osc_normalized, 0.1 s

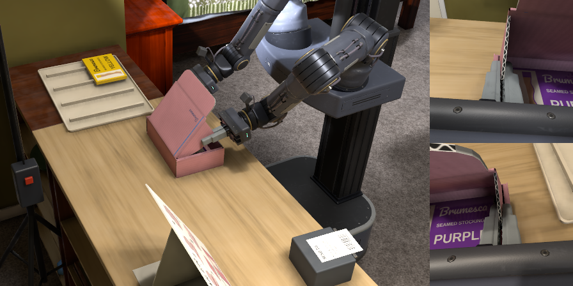R 522 -57 829, 86 -7 -50, -8 -100 -2, 2. L 538 151 821, 97 -6 -24, -6 -100 1, 2. Base. Camera 1226 1353 1870, -41 -68 -61, -87 49 4

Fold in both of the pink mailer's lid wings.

[0.000, 0.000, 0.000, 0.000, 0.000, 0.000, 0.94, 0.000, 0.000, 0.000, 0.000, 0.000, 0.000, 0.94, 0.000, 0.000, 0.000]
